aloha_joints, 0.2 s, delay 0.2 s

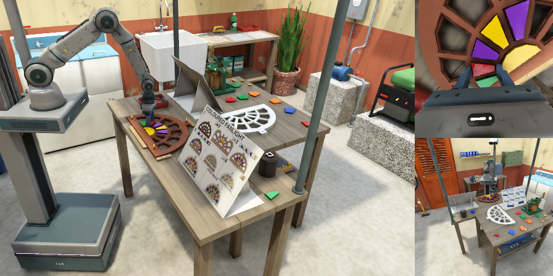R joints -19 51 0 109 0 20 27, 512 152 37, 0 0 -100, -14 -99 0, 58. Torso joints 614. Base. Camera 819 -1337 870, 0 85 -53, 100 1 3
[-0.327, 0.887, -0.004, 1.899, 0.006, 0.354, 0.465, 0.53, 0.614, 0.000, 0.000, 0.000]

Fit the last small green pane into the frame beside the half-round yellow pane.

[-0.272, 0.717, -0.017, 1.926, 0.020, 0.495, 0.456, 0.57, 0.615, 0.000, 0.000, 0.000]
